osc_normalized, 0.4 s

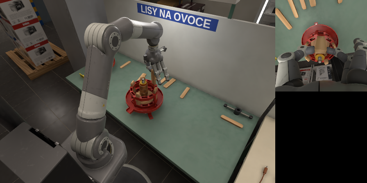R 649 20 263, -2 0 -100, -46 -89 1, 31, tips 0 -30 158, 30 108 170, 0 25 160, -30 109 169. Base. Camera -100 -361 926, 59 41 -70, 51 -86 -7

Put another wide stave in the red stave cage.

[0.017, -0.007, -0.292, 0.027, 0.040, 0.000, 0.79, 0.000, 0.000, 0.000, 0.000, 0.000, 0.000, 0.000, 0.000, 0.000, 0.000, 0.000, 0.000, 0.000, 0.000, 0.000]
